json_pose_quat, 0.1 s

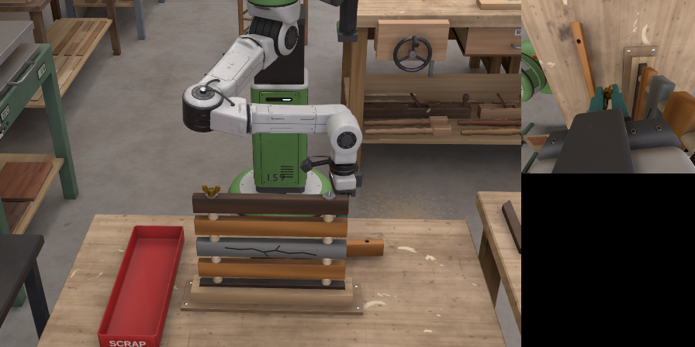R 723 180 937, -1 0 -100, 99 15 -1, 16. Base. Camera 2206 86 1967, -85 -6 -53, -6 100 -2
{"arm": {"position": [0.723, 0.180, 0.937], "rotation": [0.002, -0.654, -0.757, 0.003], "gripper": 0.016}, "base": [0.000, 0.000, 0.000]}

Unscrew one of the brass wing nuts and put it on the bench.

{"arm": {"position": [0.725, 0.187, 0.886], "rotation": [0.001, -0.680, -0.733, -0.002], "gripper": 0.000}}
